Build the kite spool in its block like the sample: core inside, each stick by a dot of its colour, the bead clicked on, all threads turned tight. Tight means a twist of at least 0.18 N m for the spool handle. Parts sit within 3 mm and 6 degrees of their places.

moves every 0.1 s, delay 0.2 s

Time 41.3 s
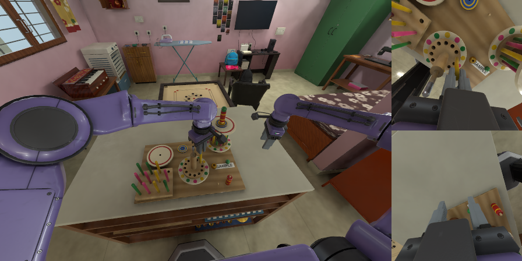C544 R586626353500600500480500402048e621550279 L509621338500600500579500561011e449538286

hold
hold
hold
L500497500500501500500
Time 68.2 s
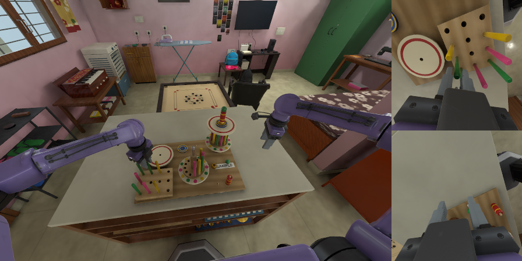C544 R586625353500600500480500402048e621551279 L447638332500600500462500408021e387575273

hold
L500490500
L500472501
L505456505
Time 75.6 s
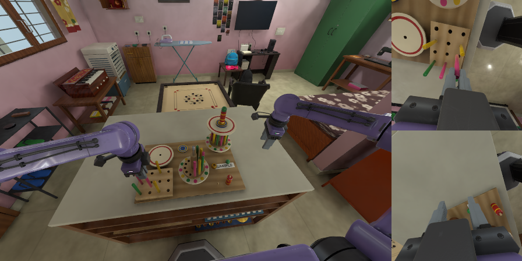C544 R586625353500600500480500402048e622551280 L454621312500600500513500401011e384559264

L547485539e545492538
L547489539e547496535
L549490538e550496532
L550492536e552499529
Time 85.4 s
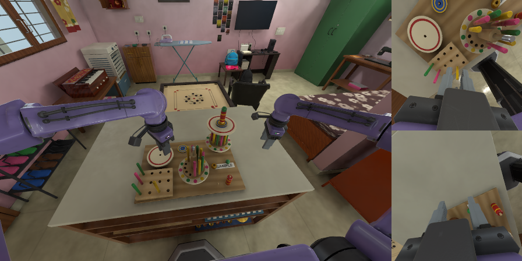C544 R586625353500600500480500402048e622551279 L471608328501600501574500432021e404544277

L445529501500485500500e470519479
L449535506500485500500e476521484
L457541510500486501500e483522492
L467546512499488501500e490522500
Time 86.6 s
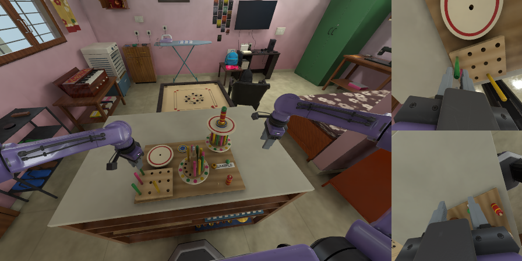C544 R586625353500600500480500402048e621551279 L437638329500600500592500462021e386559267

L500500500500500500479
hold
hold
hold
L500490500
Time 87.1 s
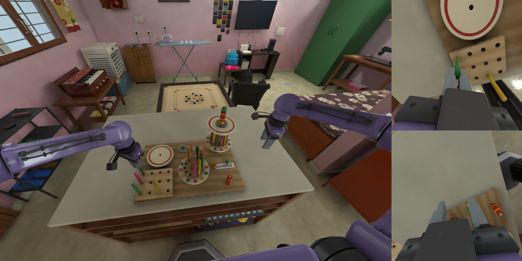C544 R586625353500600500480500402048e621551279 L437638329500600500592500462011e386559267

L501471500
L507455501e503483495
L519448502e510479501
L534455503e519478511
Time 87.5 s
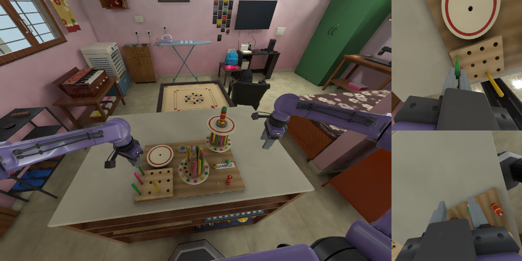C544 R586625353500600500480500402048e622551279 L437633329500600500593500462011e386557266

L549466505e529477520
L559477505e536479526
L565484505e541482528
L566486504500500499500e543485527
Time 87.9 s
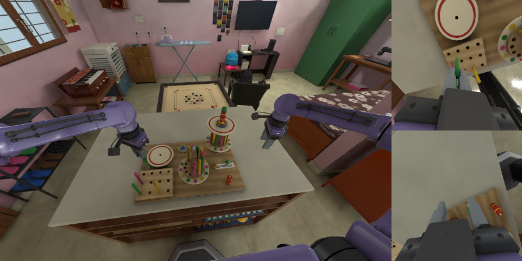C544 R586625353500600500480500402048e622551280 L449618331499600500592501462011e391550269

L566488505e546488526
L564490506e547491524
L562495507e549495523
L553501507e542500519
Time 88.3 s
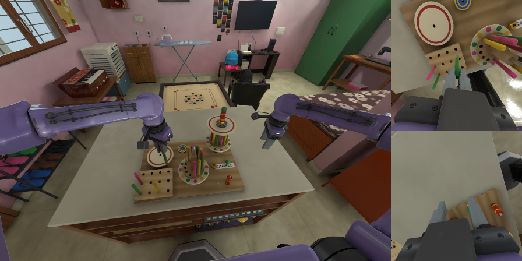C544 R586625353500600500480500402048e621551279 L472613333500600500593500462011e406544279

L538509506
L522511504
L508509502
hold
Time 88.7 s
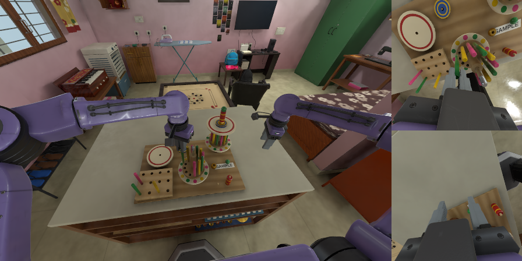C544 R586626353500600500480500402048e621551279 L489614335500600500592500462011e422543286

L499501500
hold
hold
L500503500
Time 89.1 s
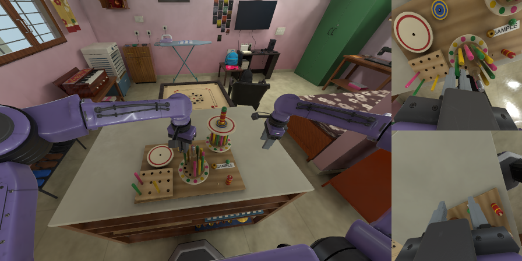C544 R586625353500600500480500402048e622551279 L491615335500600500592500462011e424544287

L499505500
L499507500
L500507500
L500510500
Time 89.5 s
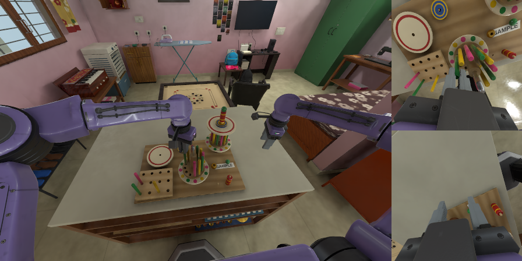C544 R586625353500600500480500402048e621551279 L491616335500600500592500462011e424544287

L500512500
L500509500
hold
hold
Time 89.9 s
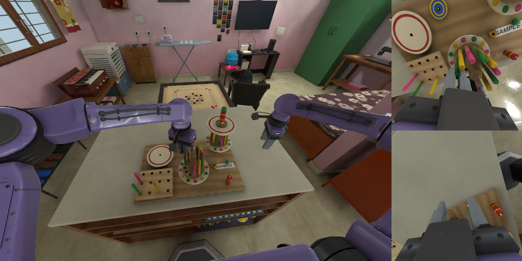C544 R586626353500600500480500402048e621551279 L491620335500600500592500462011e424545288

hold
L500500500500500500510
hold
hold
hold
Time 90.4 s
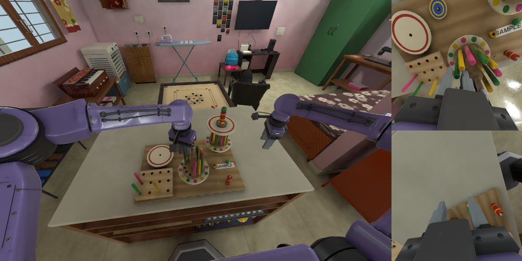C544 R586625353500600500480500402048e621551279 L491621335500600500592500462021e424546288

L499491499
L498476499e498493495
L492468497e492488491
L483472492500499500500e483489487
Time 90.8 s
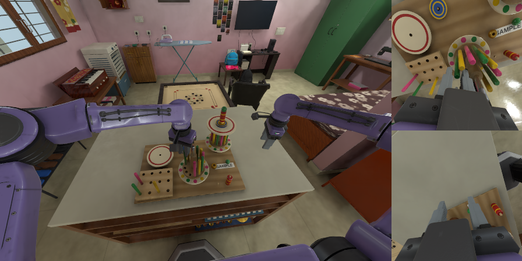C544 R586626353500600500480500402048e621551279 L491619335500600500592500462021e424545288

L468486486500495500500e471490483
L455501481500488500500e461493478
L445511479500481500500e455496474
L441517479499478500500e454499471
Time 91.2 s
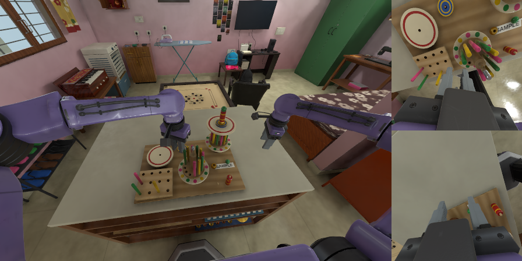C544 R586625353499600500480500402048e621551279 L484611332500600500594500465021e419541284

L440519480499477500500e456503469
L440520481499477501500e458506468
L441522482499478501500e460510468
L441525482499480501500e461514468
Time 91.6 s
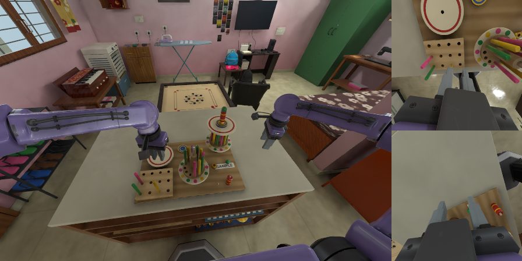C544 R586625353500600500480500402048e621551279 L464616325501600500599499490021e403541274

L447530485500485500500e466518471
L456536487e472521478
L471539491e482522490
L485538495
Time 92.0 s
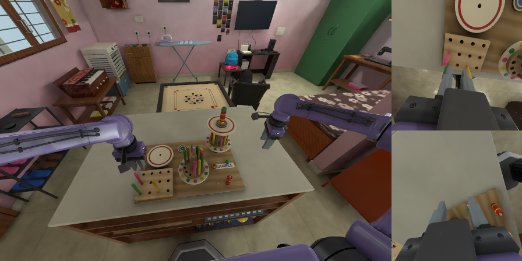C544 R586625353500600500480500402048e622551279 L444625319501600500599499512021e389545262

L495530498
hold
L500505500
hold
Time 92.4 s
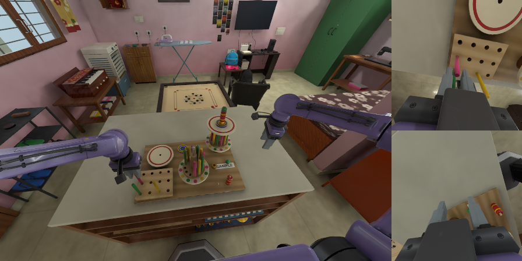C544 R586625353500600500480500402048e621551279 L439638317500600500599500513021e384552260

hold
L500500500500500500479
hold
hold
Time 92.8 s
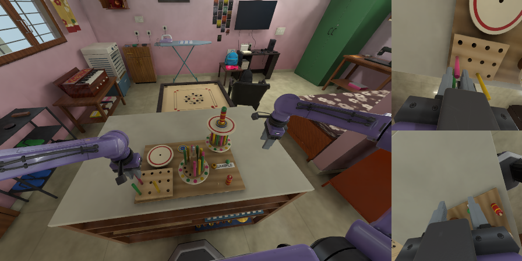C544 R586625353500600500480500402048e621551280 L438638317500600500599500513021e384552261

hold
L500490500
L500472501
L507454502e505482492
L518445503e513476498
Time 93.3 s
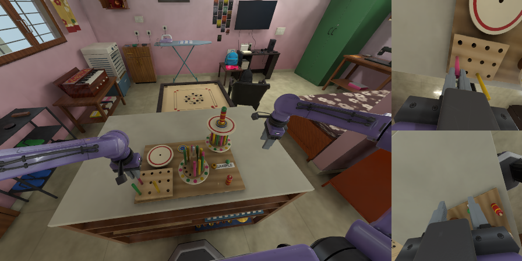C544 R586625353500600500480500402048e621551279 L439638317500600500599500513011e384552261

L534450504e522474509
L548463507e531473520
L558477509e539477529
L563487511e544482533
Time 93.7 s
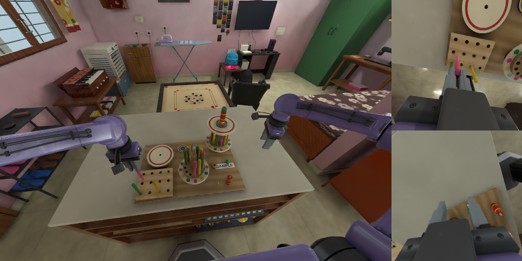C544 R586625353500600500480500402048e622551280 L444621318500600500599500513011e388544260

L564493512e548487534
L564495514e550491533
L562496516e551495530
L559496518e550499527
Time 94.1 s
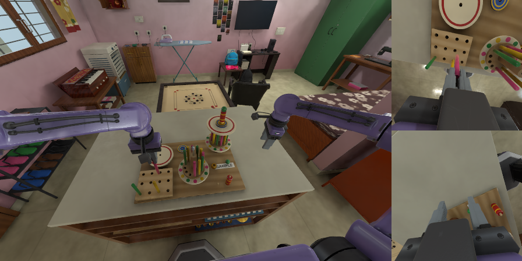C544 R586625353500600500480500402048e621551279 L464614322499600500599501513011e403537270

L549500516e542503522
L536506512e531505517
L520509507e518506511
L508507504e508504506
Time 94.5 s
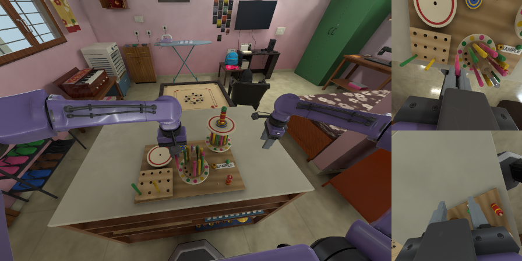C544 R586625353500600500480500402048e621551279 L485613328500600499599501513011e420536280

Le502502502
L499501500500500500500
hold
L500500500
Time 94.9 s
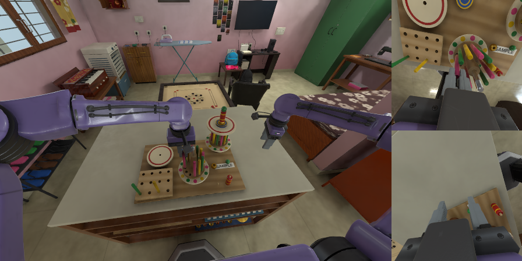C544 R586625353500600500480500402048e621551279 L491615330500600500599500513011e425537283

hold
hold
L499502500
L499505500
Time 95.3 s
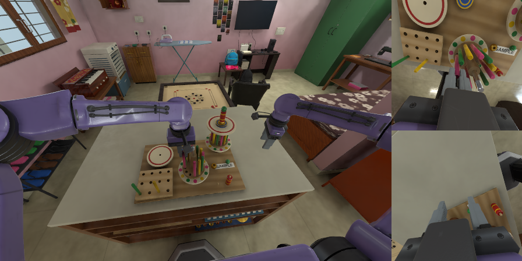C544 R586625353500600500480500402048e621551279 L491615330500600500599500513011e425537283

L499507500
L500508500
L500510500
L500511500
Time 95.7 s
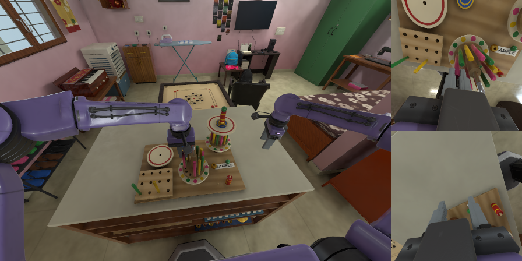C544 R586625353500600500480500402048e621551279 L490617330500600500599500513011e425537283

L500509500
hold
hold
hold
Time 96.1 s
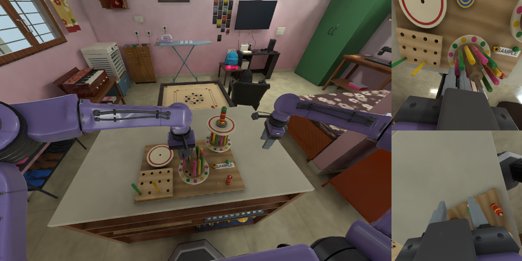C544 R586625353500600500480500402048e621551279 L490620330500600500599500513011e425539284

L500500500500500500510
hold
hold
hold
L500497499
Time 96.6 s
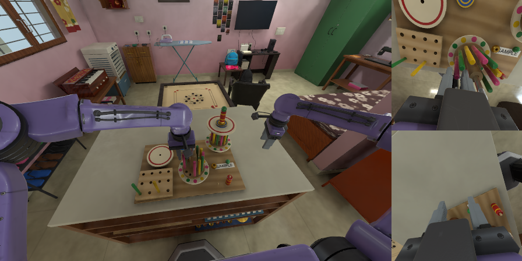C544 R586625353500600500480500402048e621551279 L490620330500600500599500513021e425539284

L499485499e497496497
L498471498500499500500e495490492
L491469494500496500500e489487487
L481477487500492500500e483485482
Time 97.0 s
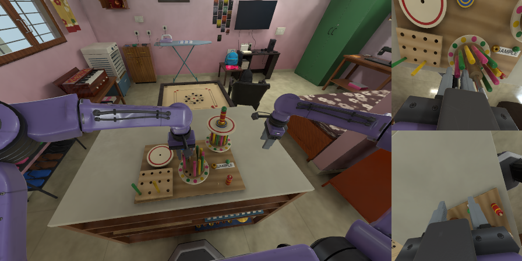C544 R586625353500600500480500402048e621551279 L490619330500600500599500513021e425538284

L467494479500487500500e472488478
L456507475500484500500e464491475
L451519473500482500500e461496474
L450526473500481500500e462500475
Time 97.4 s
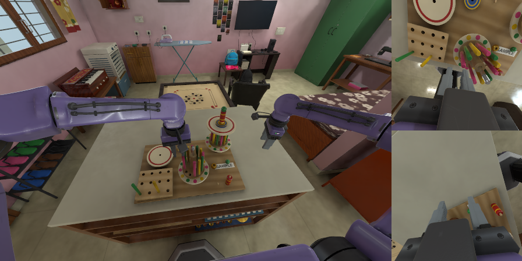C544 R586626353499600500480500402048e621551279 L485611326500600500598500521021e419534278

L454532472499481500500e466503477
L460535472499481501500e472505481
L473539474499482501500e483505490
L486541479500484501500e495505500
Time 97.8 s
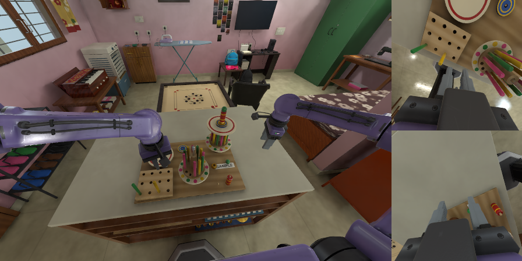C544 R586625353500600500480500402048e622551279 L468619317501600500590499543021e406533269

L496539487500489500500e503506509
L500534494e506507513
L501521499e504506510
hold
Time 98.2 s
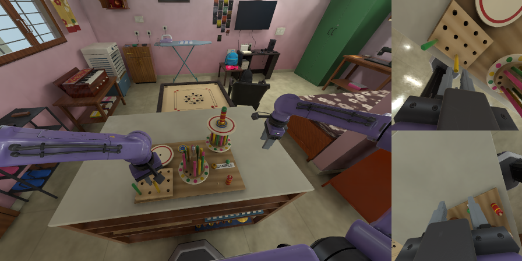C544 R586625353500600500480500402048e622551280 L461633309500600500580500560021e402535268

hold
hold
hold
L500500500500500500479
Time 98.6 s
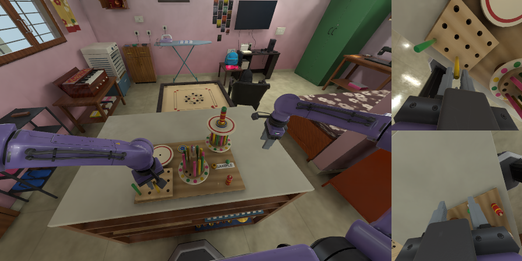C544 R586625353500600500480500402048e621551279 L461638308500600500579500561021e403537270

hold
hold
hold
L500497500
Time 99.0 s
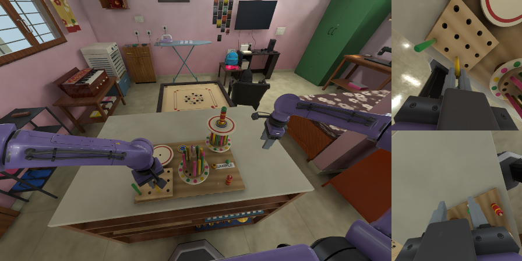C544 R586625353500600500480500402048e621551279 L461638308500600500579500561011e403537270

L500483500
L502466501e497489485
L508452505e501485484
L517449509e509484491
L530456516e523485503
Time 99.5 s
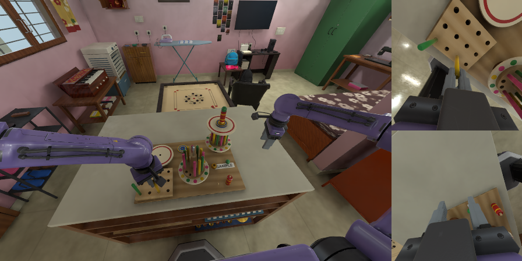C544 R586625353500600500480500402048e621551279 L461633308500600500579500561011e402535267

L541467520e534488514
L549478524e542493522
L552485525e544497525
L550491524e543502525
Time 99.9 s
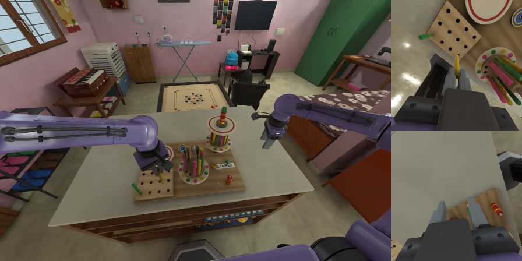C544 R586625353500600500480500402048e622551280 L470617313500600500579500561011e409529267

L544496522e539505522
L533502517e530507518
L521507513
L510507507
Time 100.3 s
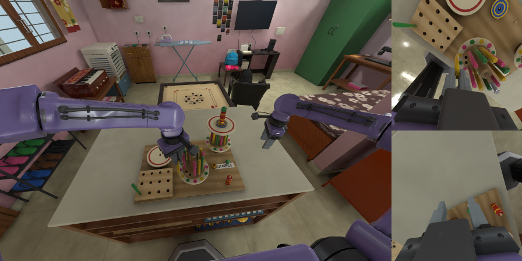C544 R586625353500600500480500402048e621551279 L487613322499600499579501561011e424529276

L503505503
hold
hold
hold
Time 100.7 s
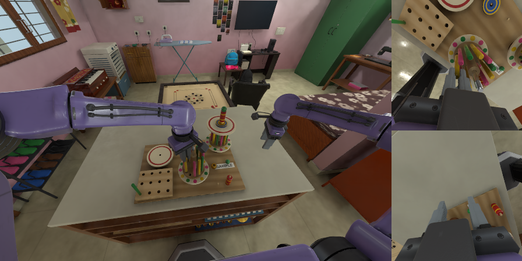C544 R586626353500600500480500402048e621551279 L493615325500600500579500561011e429531279

L500502500
L500504500
L500506500
L500507500
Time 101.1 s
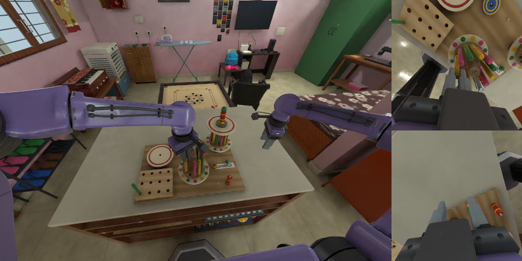C544 R586625353500600500480500402048e621551279 L493616325500600500579500561011e429531279

L499510500
L499512500
L499510500
L500505500
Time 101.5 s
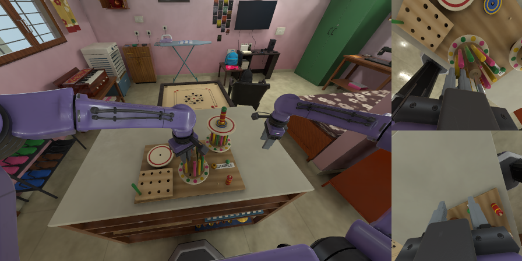C544 R586625353500600500480500402048e621551279 L493619325500600500580500561011e430532280

hold
hold
L500500500500500500510
hold
hold
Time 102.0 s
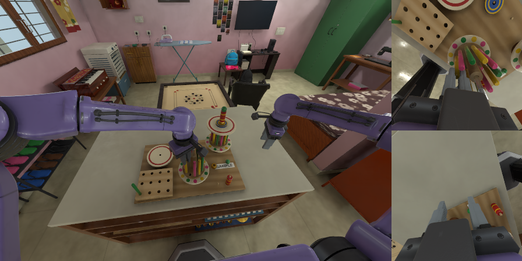C544 R586625353500600500480500402048e621551279 L493621325500600500579500561011e430532281

hold
L499491499
L499476499e495493493
L492467497500499500500e489489487
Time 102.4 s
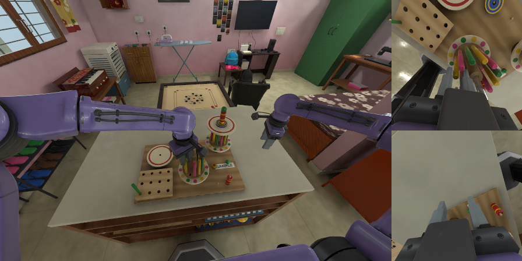C544 R586625353500600500480500402048e621551279 L493621325500600500579500561021e430532280

L480470493500497500500e480488483
L464482488500493500500e470489478
L450495484500489500500e461492474
L441505482500486500500e457495471
